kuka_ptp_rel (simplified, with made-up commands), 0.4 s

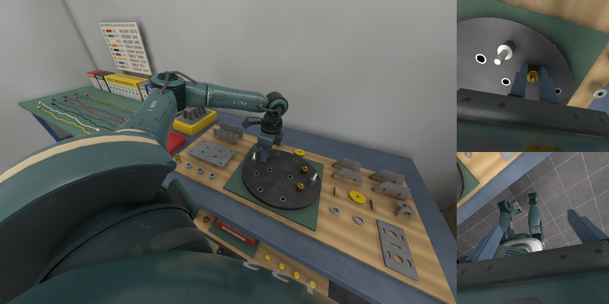R joints 124 46 -74 112 -49 115 -101, 303 -180 344, 0 0 -100, 0 -100 0, 110. L joints 98 56 -105 96 -86 81 -31, 480 305 50, 0 0 -100, 94 35 0, 19. Torso joints 354. Base. Head 49 40. Camera 85 64 442, 50 58 -64, 76 -65 0

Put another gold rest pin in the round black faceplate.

L: PTP_REL {A1 -0.11, A2 -0.38, A3 -0.13, A4 -0.35, A5 -0.05, A6 0.24, A7 0.03}
L: GRIP(32.8)
